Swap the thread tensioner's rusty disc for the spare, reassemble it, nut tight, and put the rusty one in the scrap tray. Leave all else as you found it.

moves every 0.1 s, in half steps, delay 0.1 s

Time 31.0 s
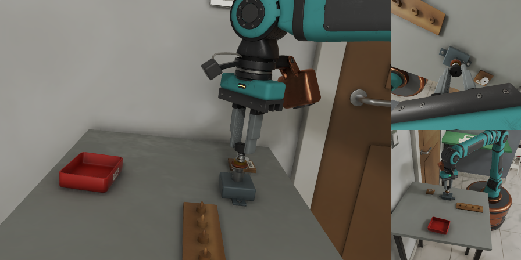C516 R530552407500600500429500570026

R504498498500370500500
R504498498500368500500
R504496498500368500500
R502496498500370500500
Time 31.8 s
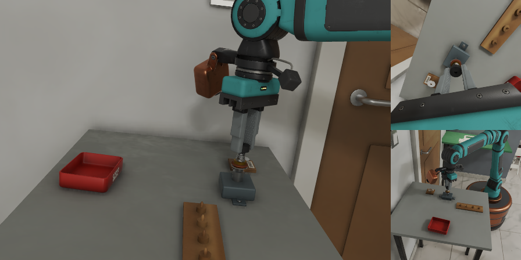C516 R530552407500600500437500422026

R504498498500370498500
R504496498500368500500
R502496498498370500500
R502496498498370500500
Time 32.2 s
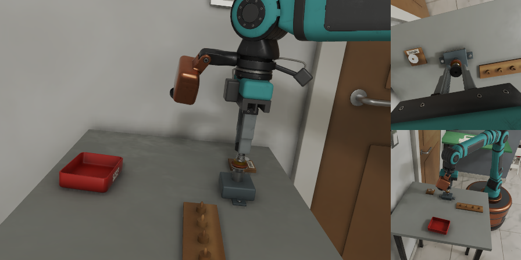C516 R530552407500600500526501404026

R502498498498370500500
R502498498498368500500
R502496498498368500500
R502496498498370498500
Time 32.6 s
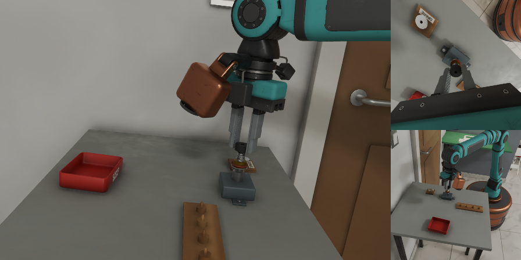C516 R530552407499600500589501455026

R504496498500370498500
R504496498500370498500
R504498498500370498500
R502498498500394498500
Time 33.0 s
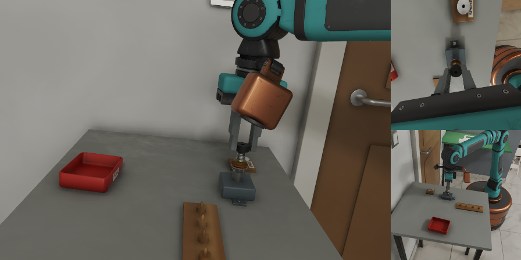C516 R530552407499600500597501526026

R502498498500438498500
hold
hold
hold
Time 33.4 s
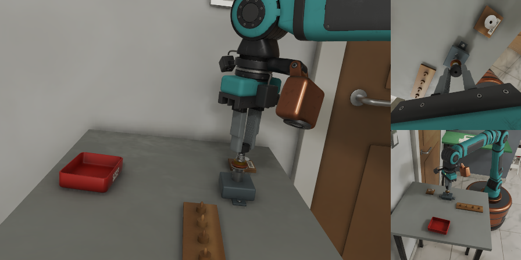C516 R530552407500600500574500567026

R502498498500500500510
R502498498500500500507
hold
R504496500
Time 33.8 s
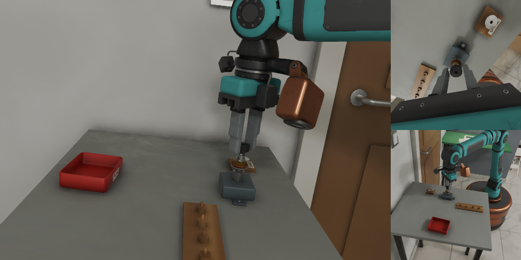C516 R530552407500600500574500567033

R504496500500508500500
R504496500500546500500
R502496498500590500500
R502496498502622500500
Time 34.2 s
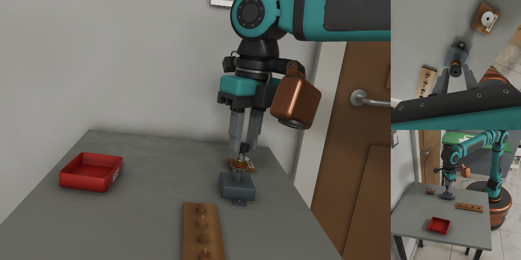C516 R530552407500600499584500555033

R502496498502630500500
R502496498502630500500
R502498498500630502500
R502498498500630502500
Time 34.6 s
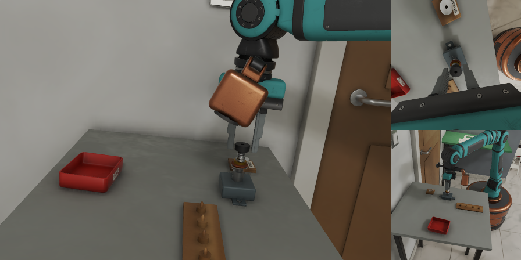C516 R530552407501600500597499476033

R504496500500630502500
R502496500502630500500
R502496498502630500500
R502498498502630500500
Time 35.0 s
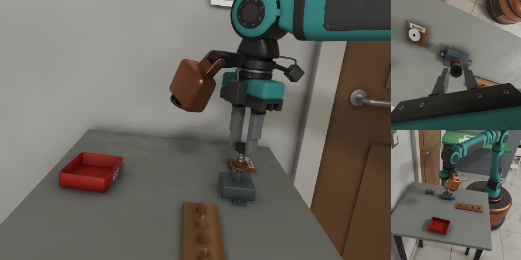C516 R530552407500600500538500408033

R504496498500630502500
R504496498500632502500
R502496498502632500500
R502498498502630500500
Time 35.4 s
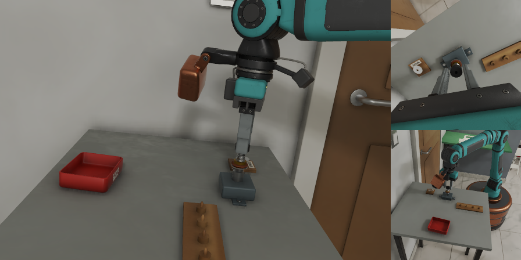C516 R530552407500600500456500410033

R500498498502630500500
R502496498500630500500
R502496498500630500500
R502496500500630500500
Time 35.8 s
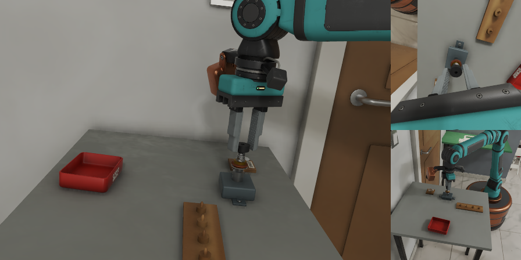C516 R530552407500600500404500472033

R502498498502630500500
R502496498500630500500
R502498498500630498500
R502496500500630500500
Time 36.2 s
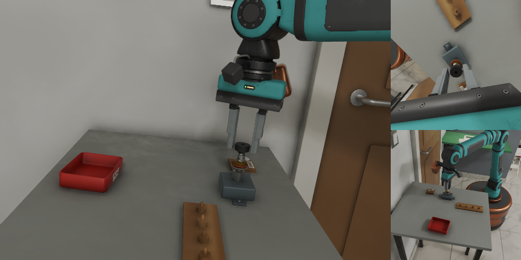C516 R530552407500600500414500552033

R502498500500630498500
R502496498500630500500
R502496498500630500500
R502496498500630500500
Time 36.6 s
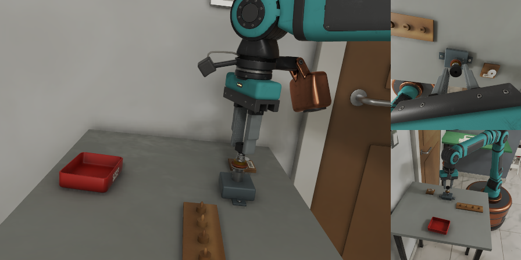C516 R530552407500600500481500598033

R504496498500624500500
R502498500500584500500
R502498500500540500500
hold
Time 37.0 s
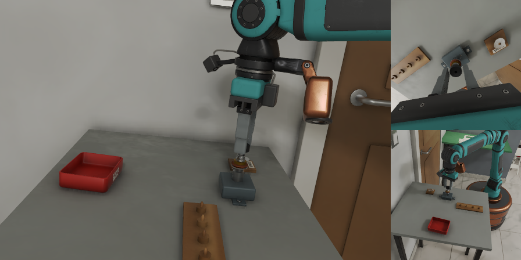C516 R530552407500600500537500593033

R502496498500500500467
hold
R504496498
hold
R504496498500492500500
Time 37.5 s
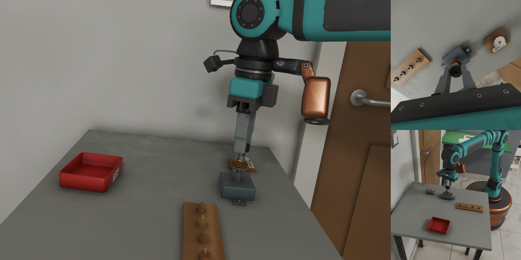C516 R530552407500600500538500592025

R504496498500454500500
R504496498500410500500
R502496498500380500500
R502496498500370500500
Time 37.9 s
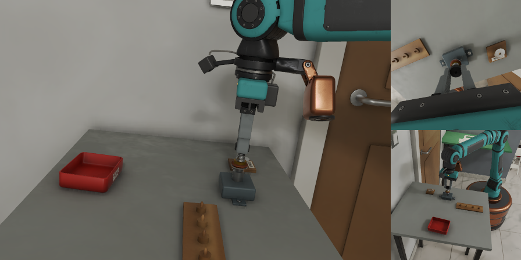C516 R530552407500600500493500600024

R502496498500368500500
R502496498500370500500
R502496498500370500500
R504496498500370500500
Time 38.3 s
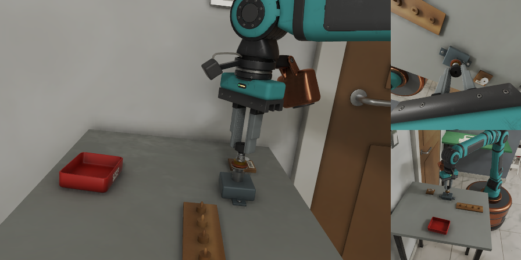C516 R530552407500600500428500570024

R504496498500368500500
R504496498498370500500
R502496498498370500500
R502496498498370500500
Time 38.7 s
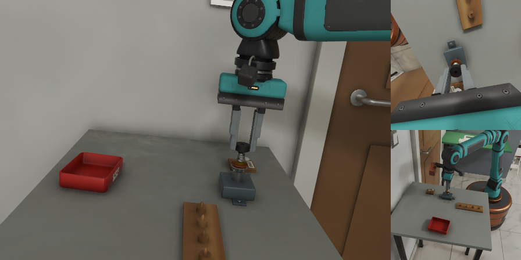C516 R530552407500600500400500493024

R502496498500370500500
R502496498500370500500
R502496498500370500500
R504496498500368500500
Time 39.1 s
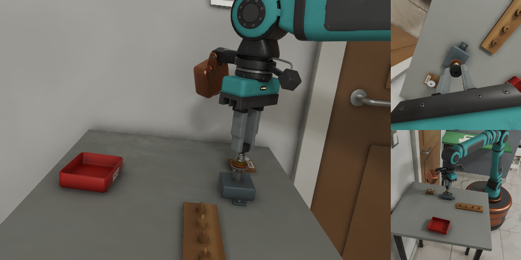C516 R530552407500600500446500416024

R504496498500368500500
R504496498500370498500
R502496498500370498500
R502496498500370498500
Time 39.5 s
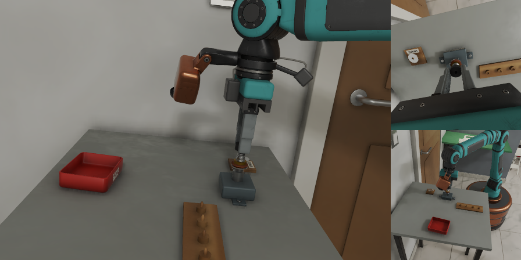C516 R530552407499600500516501401024

R502496498500368500500
R502496498498370500500
R502496498498370498500
R504496498500370498500
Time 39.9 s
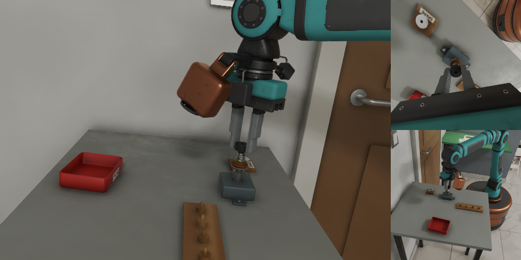C516 R530552407499600500584501446024

R502496498500368500500
R502496498498370500500
R502496498500370498500
R504496498500378498500
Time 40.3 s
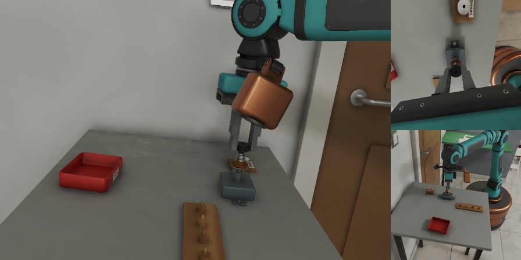C516 R530552407499600500597501526024

R502496498500416500500
R502496498500460498500
hold
hold
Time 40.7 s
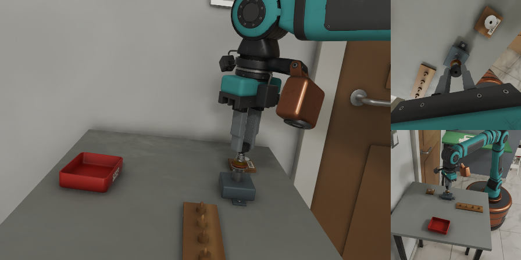C516 R530552407500600500573500568024

R502496498500500500500
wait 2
R504496498500500498510
R504496498500500498509
hold
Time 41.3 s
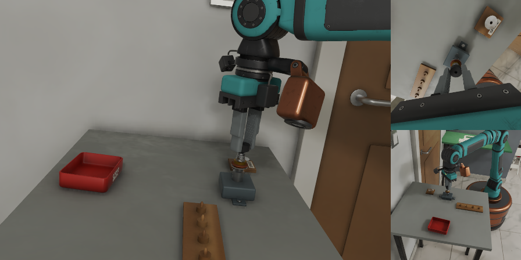C516 R530552407500600500573500568034

hold
R502496500500508502500
R502496500500546502500
R502496500500590500500
